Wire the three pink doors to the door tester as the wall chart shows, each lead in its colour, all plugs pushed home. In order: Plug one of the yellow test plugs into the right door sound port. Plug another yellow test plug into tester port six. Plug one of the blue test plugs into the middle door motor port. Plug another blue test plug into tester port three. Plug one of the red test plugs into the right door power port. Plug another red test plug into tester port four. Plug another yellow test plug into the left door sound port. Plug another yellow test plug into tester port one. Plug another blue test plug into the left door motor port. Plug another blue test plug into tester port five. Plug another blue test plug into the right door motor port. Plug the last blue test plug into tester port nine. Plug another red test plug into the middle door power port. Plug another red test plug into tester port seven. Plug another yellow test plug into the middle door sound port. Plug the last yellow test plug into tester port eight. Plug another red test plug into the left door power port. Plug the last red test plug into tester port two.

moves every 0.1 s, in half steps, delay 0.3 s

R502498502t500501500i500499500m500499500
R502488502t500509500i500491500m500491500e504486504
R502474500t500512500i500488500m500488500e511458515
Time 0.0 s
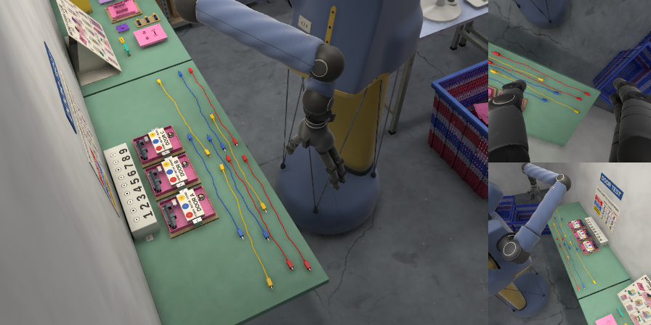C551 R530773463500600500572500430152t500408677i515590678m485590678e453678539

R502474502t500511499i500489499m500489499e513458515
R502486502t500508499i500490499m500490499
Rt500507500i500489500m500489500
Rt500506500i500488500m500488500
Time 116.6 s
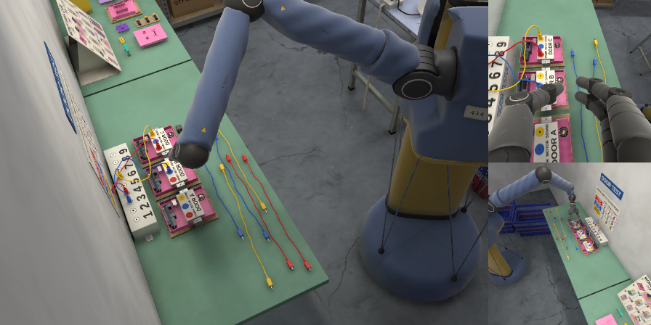C551 R430804509486572568595492529020t500478677i515521678m485521678e490670516

R541528511527482488500e498534408
R540530508527482490500e495542410
R537532510527482490500e497546410
R535540510523484489500e495556418
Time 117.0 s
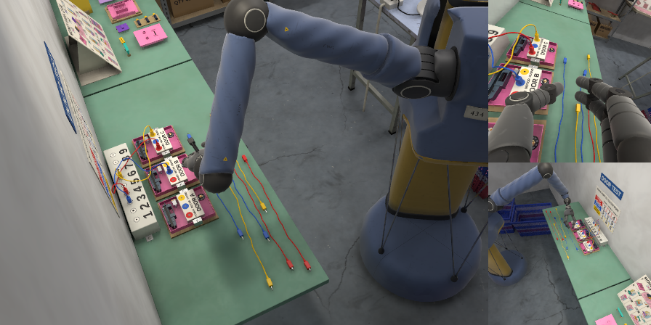C551 R439810512479557580588475540020t500478677i515521678m485521678e490673496

R537562510516488493500
R535576510510492495500e479582449
R521568509e491564445
R510546505500498500500e505540444
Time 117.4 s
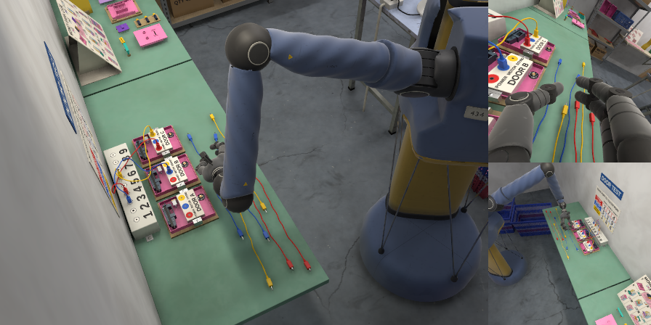C551 R447818513473543586580461545020t500478677i515521678m485521678e490684479

R506522500e504522470
Re498510494
hold
hold
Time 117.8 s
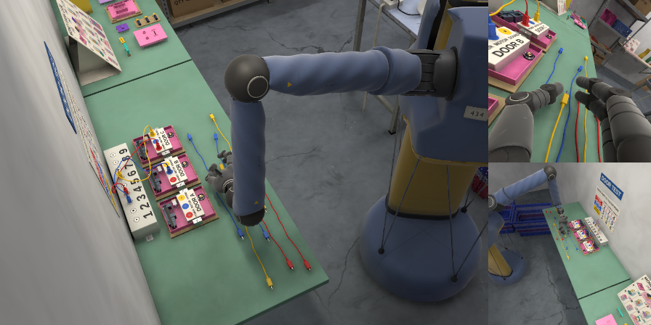C551 R450831515471540587578458546020t500478677i515521678m485521678e489692470

R506508504t500501500i500499500m500499500e501512488
R510516505500498498500t500505499i500497499m500497499e506518472
R508520504t500502500i500498500m500497500e508520464
R504518502500498500500t500504499i500497499m500496499e508518466
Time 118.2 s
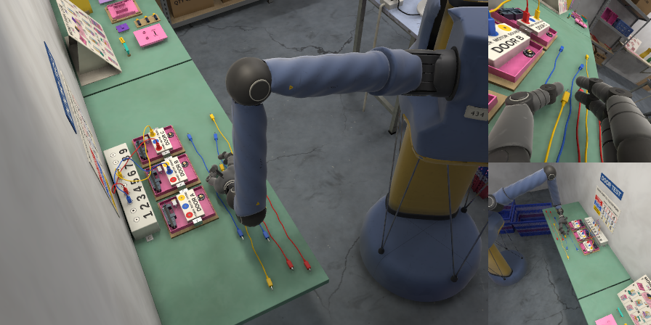C551 R451832515470541586578458546020t500478677i515521678m485521678e490693468

R502514502t500499500i500499500m500499500e506520472
R502512500e508516472
R502506500t500499500e510512471
R502504500e510508475
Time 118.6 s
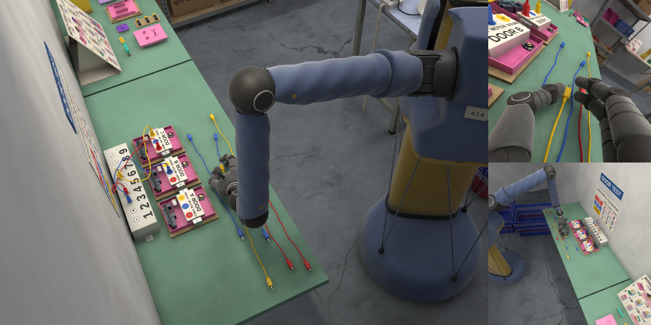C551 R452837515470540586577458547014t500481676i515518678m485518678e492696461

Re505508484
Rt500499501
Rt500498501
hold
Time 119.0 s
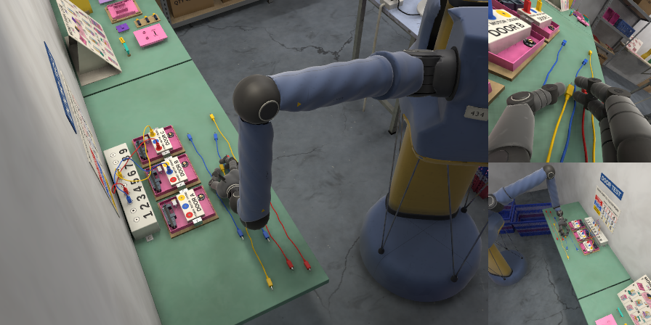C551 R452839515469540586577458547014t500482676i515518678m485518678e494696456

Rt500500501i500509500m500495500
hold
Rt500500502
Rt500499502
hold
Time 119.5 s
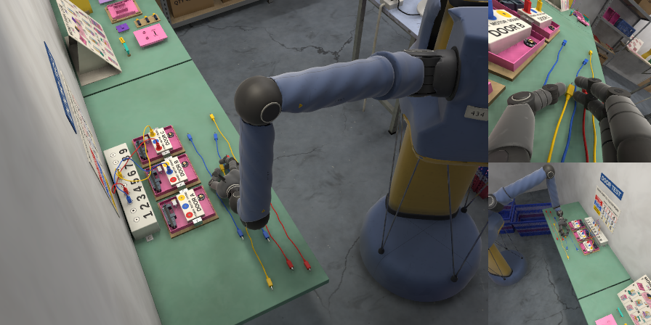C551 R451839515469540586578458547014t500482676i515522678m485516678e494696456

Rt500497501
Rt500496500
Rt500495499
Rt500495499
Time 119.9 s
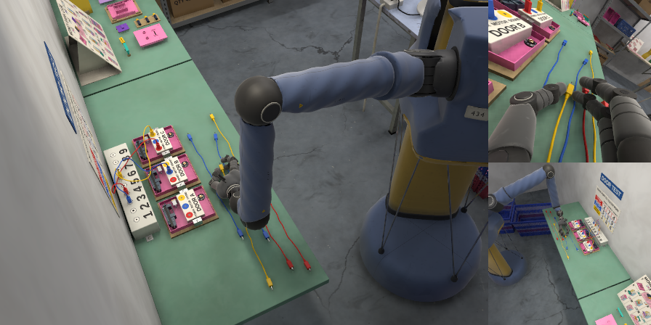C551 R452839515469540586577458548015t500483677i515527678m485515679e494696456

Rt500495500
hold
Rt500497502
Rt500498503
Rt500495503m500488495
Rt500498501m500485493
Rt500519492
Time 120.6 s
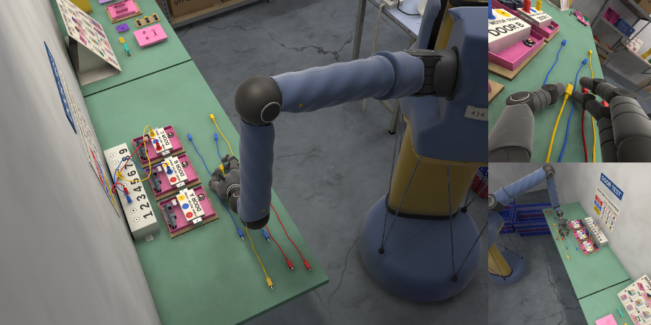C551 R452839515470540586578458547016t500481676i515527678m485514678e494696456

Rt500523488m500485493
Rt500521489
Rt500516491m500483492
Rt500514493m500481492
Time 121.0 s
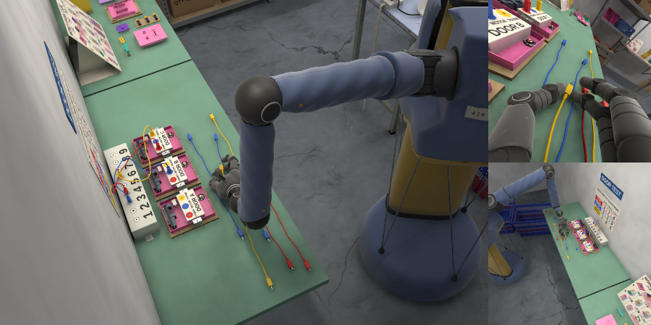C551 R452839515469541586577458547011t500486675i515527678m485512677e494696456

hold
Rt500513494
hold
hold
R502478502496504502500
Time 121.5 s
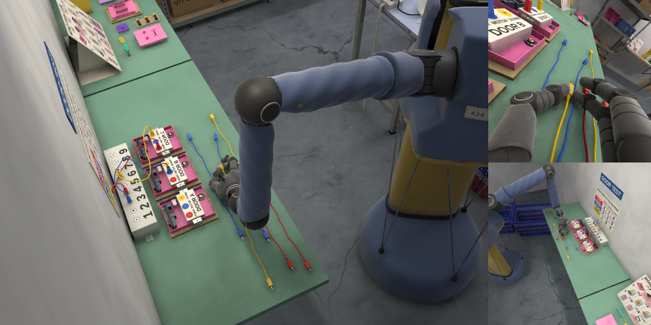C551 R451839515469541586577458547009t500489673i515527678m485514677e494696456

R498458500490508503500e502454530
R496446500480514507500e514426537
R494446498469522510500e524412538
R492452496467526512500e521414553
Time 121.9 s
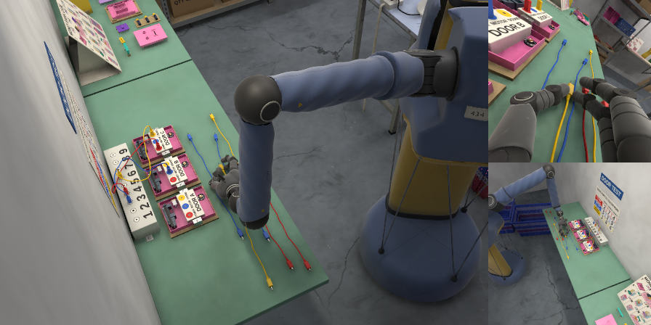C551 R451836515471542586578459547009t500489673i515527678m485514677e495691460

R490458495469524512500e508430573
R490464497469522510500e499442586
R488464495469522510500e498446592
R488466493469522510500
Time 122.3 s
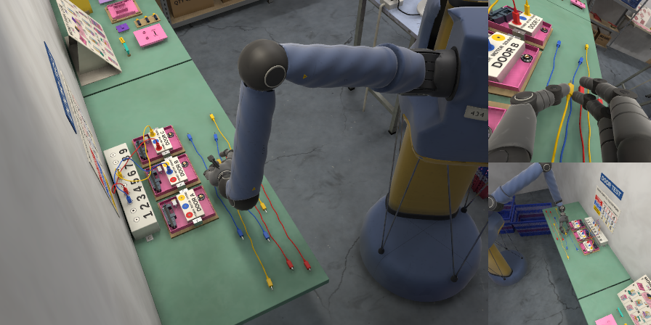C551 R450827513480558579588475541009t500489673i515527678m485514677e499671472

R489466491469522510500
R489464489469524512500
R487466487467524512500
R485468489467524512500
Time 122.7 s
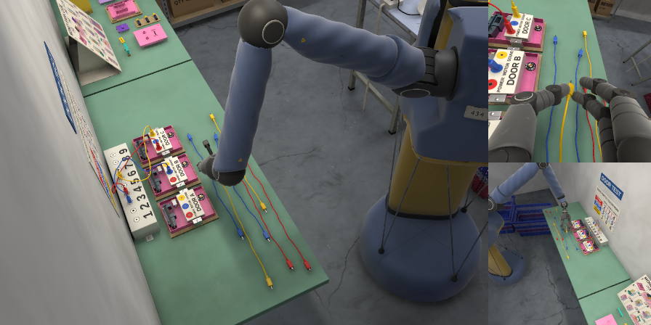C551 R447820512487574566595490530009t500489673i515527678m485514677e501658493

R483470487467526512500
R481472483465526512500
R481474483463526514500
R481476483463528514500
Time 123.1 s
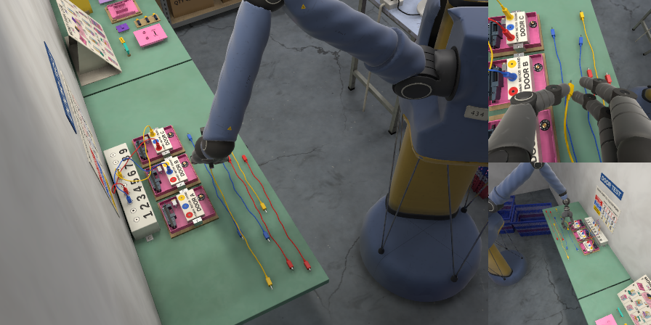C551 R444815509490585551599503515009t500489673i515527678m485514677e503651509

R479476481461528514500
R477480479461526514500
R477484477461528514500
R477488475459528514500e508526599
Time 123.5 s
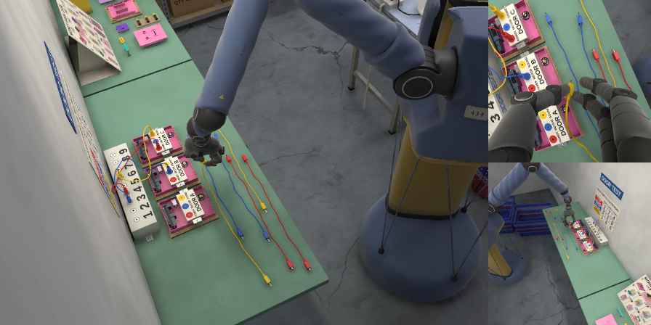C551 R439809503489596526598514489009t500489673i515527678m485514678e507648539

R474492472459530516500e506534601
R474494472457530517500e504546602
R472502470455532517500
R470512468455532517500
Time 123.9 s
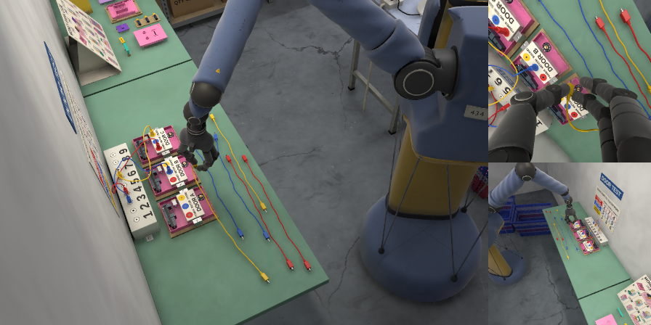C551 R433807497482598501592517464009t500489673i515527678m485515678e510652561

R462536466465524512500
R458558463479514509500
R468562472
R485550487
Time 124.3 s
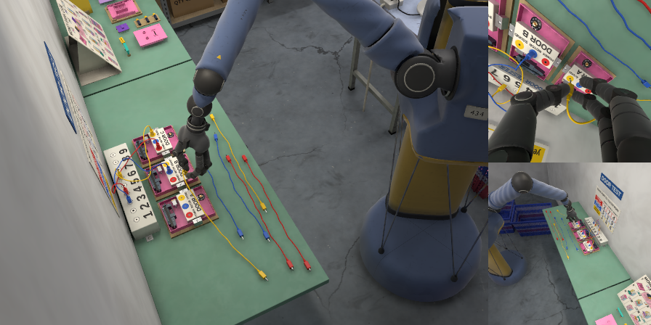C551 R426808490468592476579511439009t500489673i515527678m485515678e509664578

R498524496
R504506500
R504498502
hold
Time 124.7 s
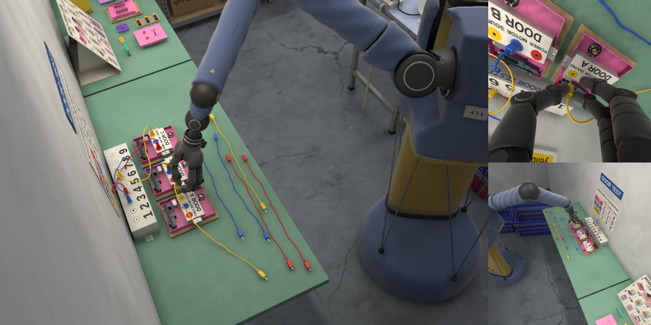C551 R419820485466590473576509436009t500489673i515527678m485515678e502672577

hold
hold
R502498500
R502498500
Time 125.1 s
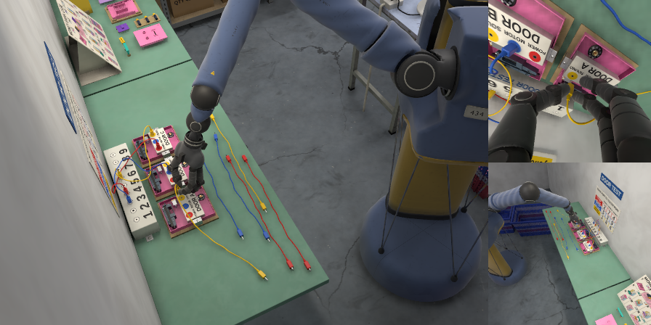C551 R419821485465590472576510436009t500489673i515527678m485515678e502673576

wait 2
Ri500491500
Ri500485495
Ri500485495
Ri500485494
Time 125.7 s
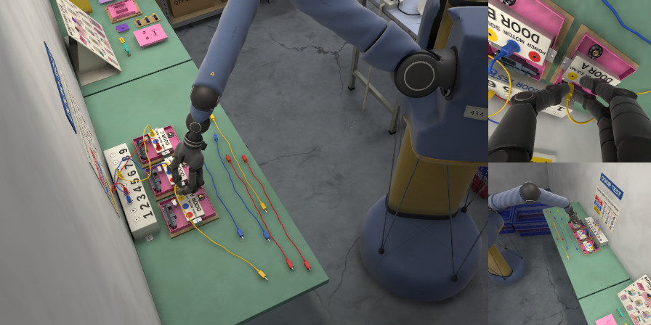C551 R419821485465590473576510436008t500489673i515525678m485515678e502673576

Ri500487495
Ri500488495
Ri500489496
hold
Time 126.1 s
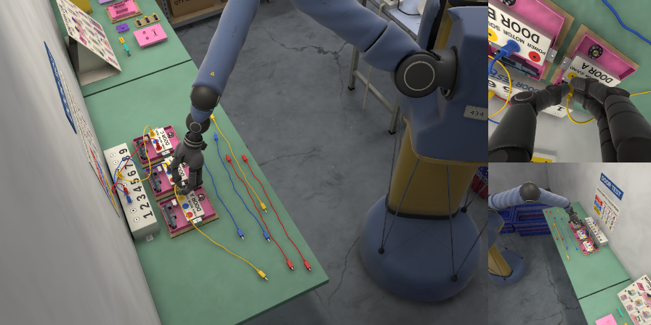C551 R419821485465590473576510436000t500489673i515507672m485515678e502673576

hold
hold
hold
R502496500
hold
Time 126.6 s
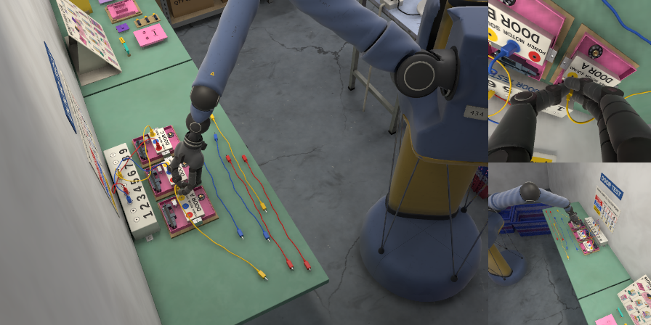C551 R419821485465590473576510436000t500489673i515500670m485514678e502673576

hold
R506502502498500496500
R508508502498500492500
R504508500500500494500
R500506498
R500504498
R500504500
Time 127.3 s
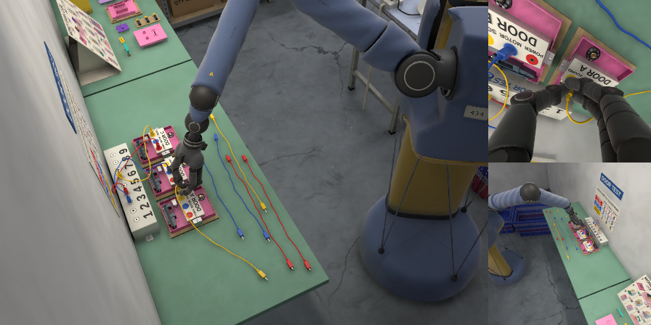C551 R420823485468591472576507436000t500489673i515500670m485514678e501673576

R500506500
R500506500
R500504500
hold
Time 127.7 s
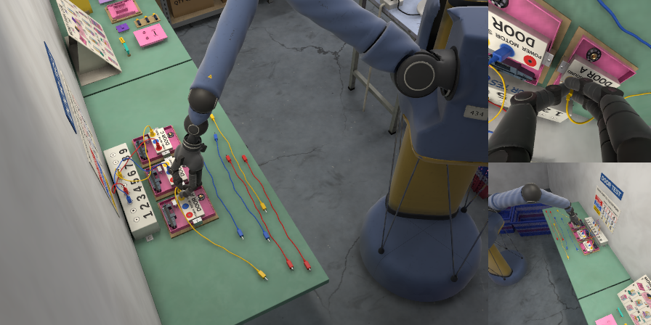C551 R420825485469591472576507436000t500489673i515500670m485514678e500675575

hold
R502502500
R502506500
R500508500
R500510500
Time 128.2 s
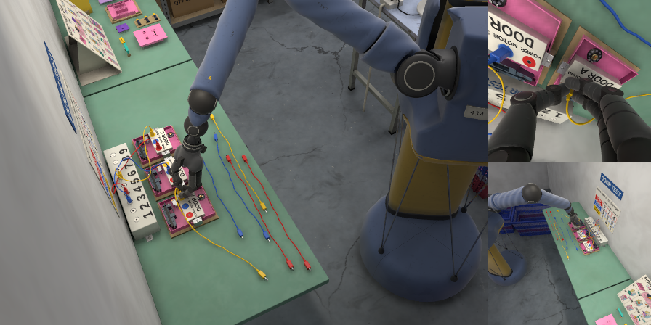C551 R419825484469591472576507436000t500489673i515500670m485514678e499676575

R500510500
R502512500
R502514500
R502516500
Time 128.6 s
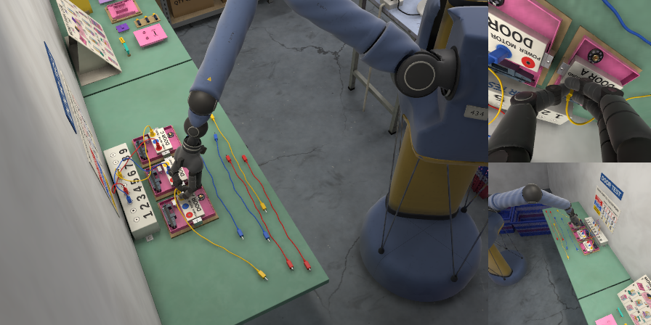C551 R419827484468591472576507436000t500489673i515500670m485514677e499676575

R502518500
R500520500
hold
hold
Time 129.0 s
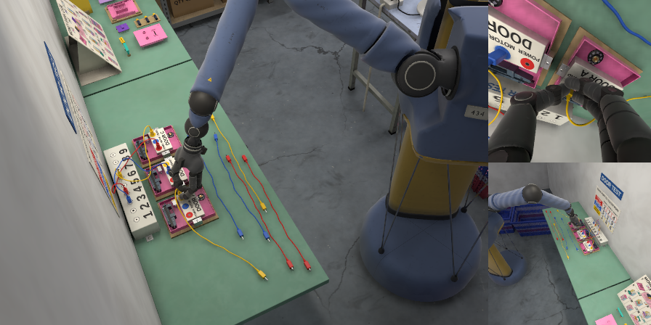C551 R419828485468591472576507436000t500489673i515500670m485514677e498677575

hold
R502502500500500500500t500506497i500498498m500490496
R504490500t500499500i500499500m500499500
R508476504t500499500i500502500m500501500
R513456509t500498500i500503501m500502500
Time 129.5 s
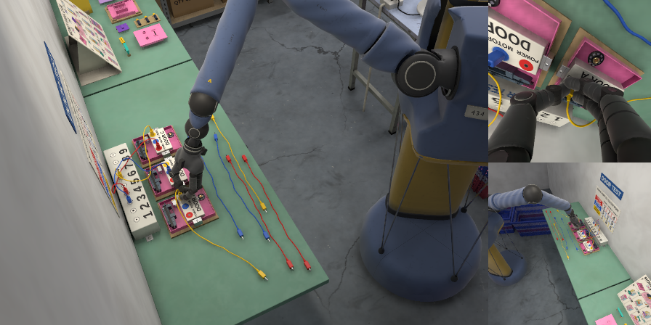C551 R419828485468590471576507436000t500490673i515501670m485515677e498677575

R527426512t500498499i500503500m500502499
R540406506498502498500t500496501i500508503m500503500
R551406483497508486500t500494502i500512505m500503500
R561424458496514470500t500494503i500513506
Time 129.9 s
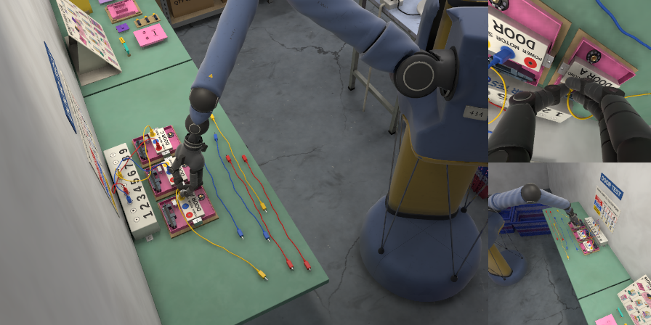C551 R422820486468590472576507436000t500487673i515503670m485517677e503671578

R560450439497520458500t500495503i500510505
R558468431495526452500t500496502i500507503
R558480427493526449500
R560488428493526447500
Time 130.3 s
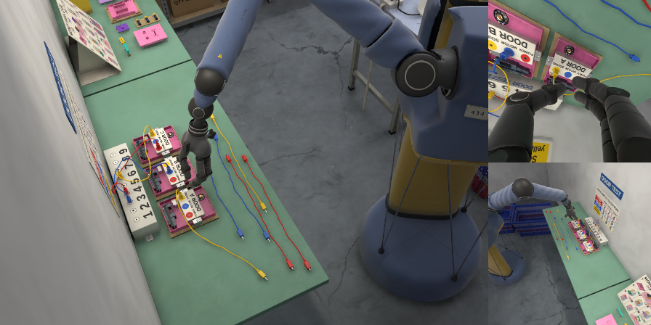C551 R434804479482594471570492429015t500481675i515516676m485520678e508665579

R560494428493526447500
R559500425493526447500i500501500
R559506425493526447500
R558510427493528447500
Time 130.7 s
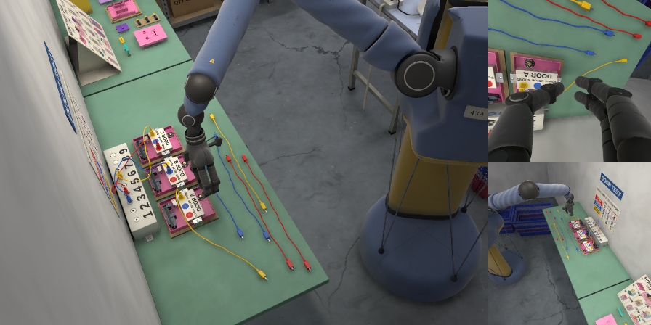C551 R447801464511594468546467418019t500478676i515520678m485520678e501674575

R556514427493528449500
R556518427491526449500
R554522429491526449500e462596494
R554524431491526449500e471576488
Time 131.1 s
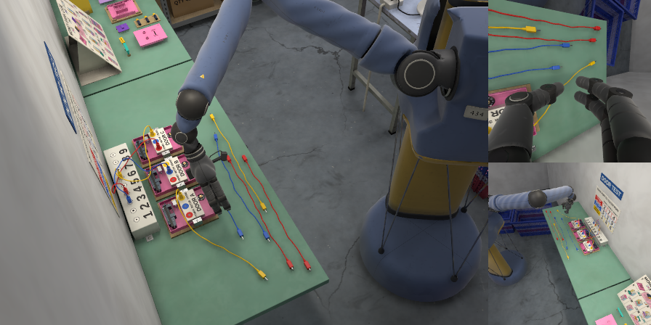C551 R460803448537583459513451414019t500478676i515520678m485520678e491691573

R552530431493526449500e475556482
R552536433493528451500e477556479
R550546435491528451500e476560472
R546554437491526453500e472566462
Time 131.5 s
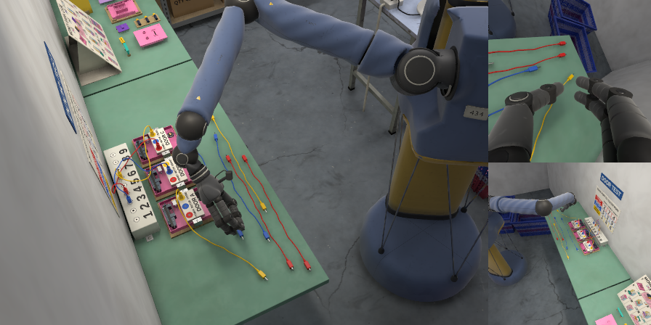C551 R472808432555563446477449417019t500478676i515520678m485520678e484707571

R537570444492518467500e471564450
R529578452495510486500e473566448
R520570469e480552459
R509548487
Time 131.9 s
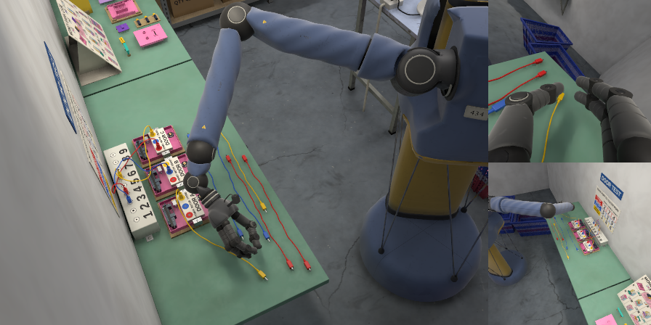C551 R481820417562542434450458425019t500478676i515520678m485520678e479719563

R502526500
hold
R504498502
hold
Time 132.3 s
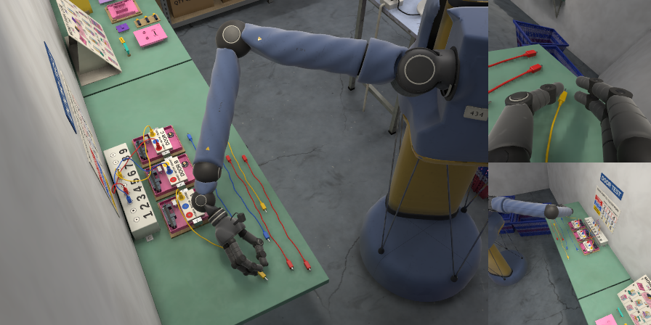C551 R483832413562541433447458426019t500478676i515520678m485520678e476726557

R502500500t500502500i500498500m500498500
R502506500t500504499
R506516500500500498500t500502500
R506520500t500504498i500497499m500498499
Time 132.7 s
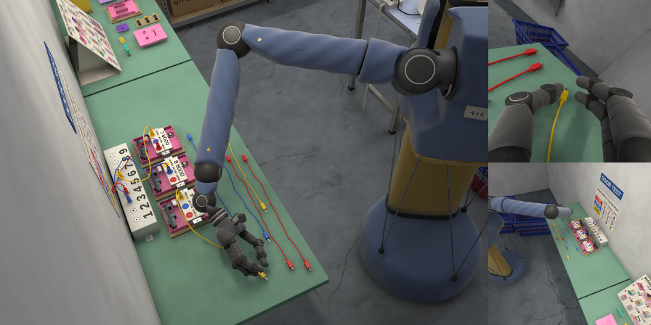C551 R483832413562541433447458426019t500479676i515520678m485520678e476726557

R504518500t500499500i500501500m500501500
R502512500t500503499i500497499m500498499
R502510500t500506499i500495499m500495499
R502506502t500508497i500494498m500494498
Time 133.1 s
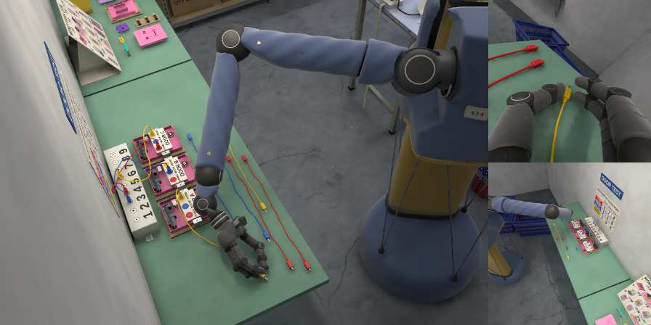C551 R484836413562540433447458426013t500482675i515518677m485518677e476728555

R502504502t500506498m500495499
Rt500493503i500504502m500503502
Rt500491503m500504502
Rt500491503m500504502
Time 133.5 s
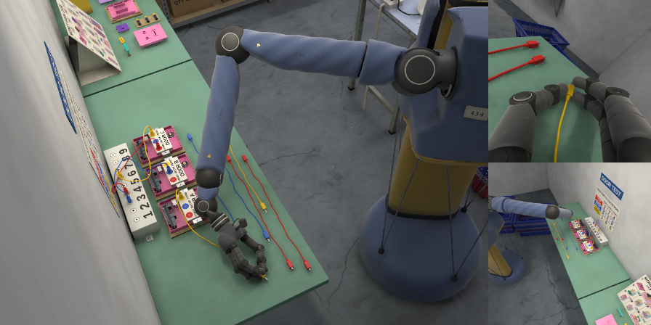C551 R484838413562540433447458426005t500487674i515513676m485515676e475729554

Rt500490503
Rt500497502i500509500m500488497
R504502502m500485494
Rt500517494m500485494
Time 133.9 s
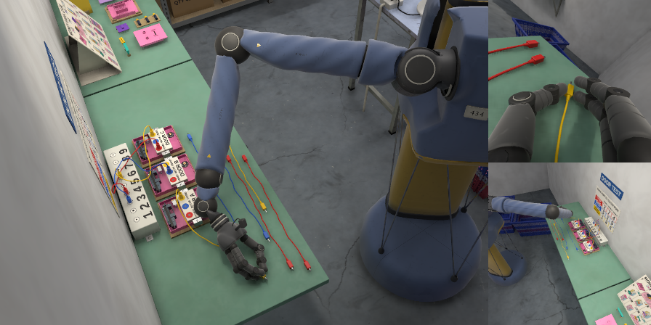C551 R484838413562540433447458426011t500485675i515518678m485519679e475729554

Rt500519491m500485494
Rm500485493
hold
Rt500513494
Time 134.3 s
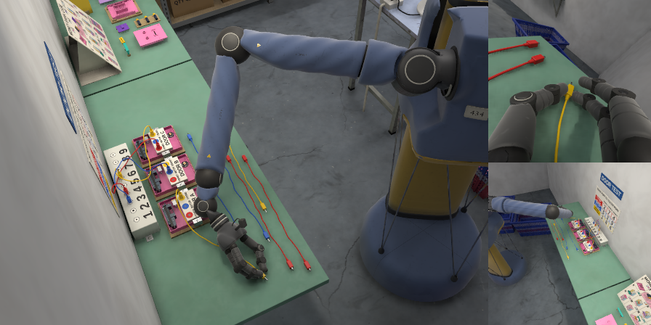C551 R484838413562540433447458426009t500489674i515526678m485514677e475729554

Rm500482493
Rt500512494
hold
Rm500482492
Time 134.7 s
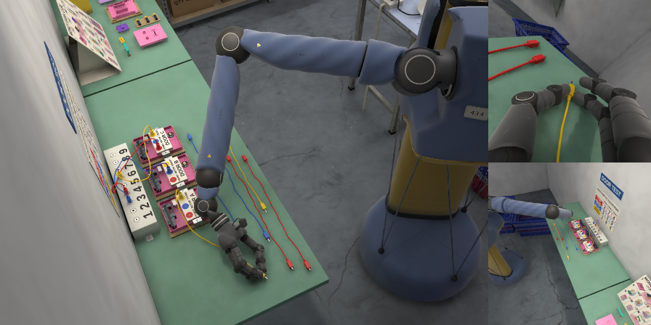C551 R484838413562540433447458426008t500490674i515526678m485515677e475729554

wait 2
R498480502
R494458506500500502500
R479434513501494514500
R465420520504486526500
R454420525506478536500
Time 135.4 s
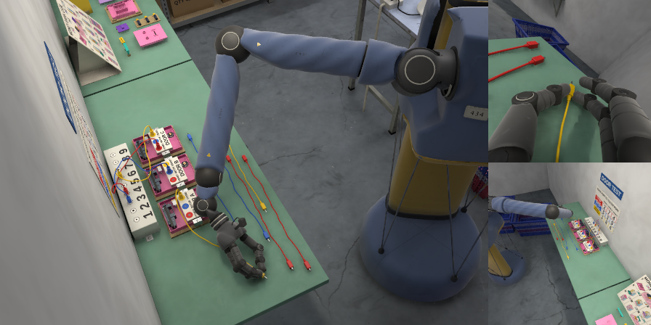C551 R483835413562540432447458426008t500490673i515526678m485515677e476727556

R446428529507476543500
R438436532507474545500e506456492
R434442534507474545500e502478494
R432448536509474547500e499490490
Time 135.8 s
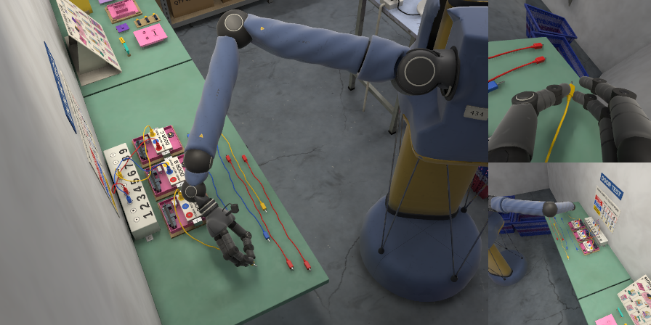C551 R473820418558557442469450420008t500490673i515526678m485515677e479714559

R433452540509474547500e499478478
R431458540509474547500e504456474
R429462540509474547500
R427466542509474547500
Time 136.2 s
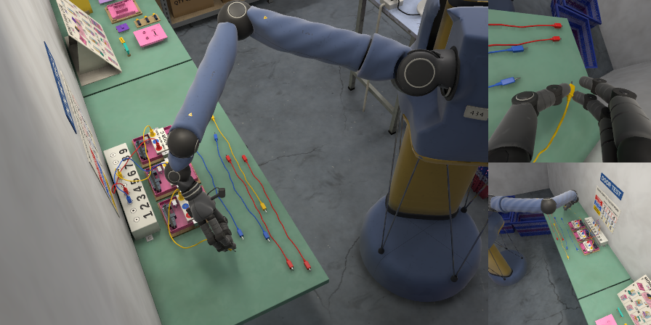C551 R458810426545577454501448414008t500490673i515526678m485515677e480708559

R427470544509476547500
R427472544509476547500
R425476544509476547500
R423480543507476547500
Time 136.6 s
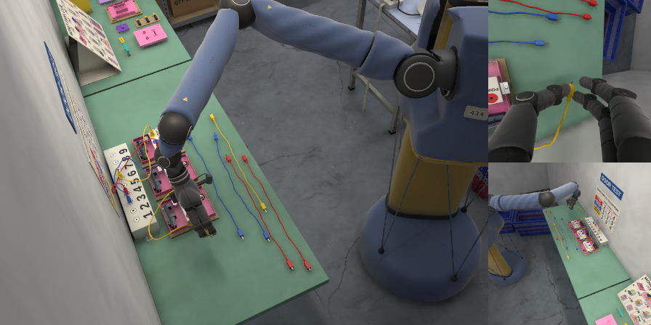C551 R441803435524591465533459415008t500490673i515526678m485515677e483694556

R423486545507476547500
R423488545507476549500
R421492545507476549500e520462501
R419498547507476547500
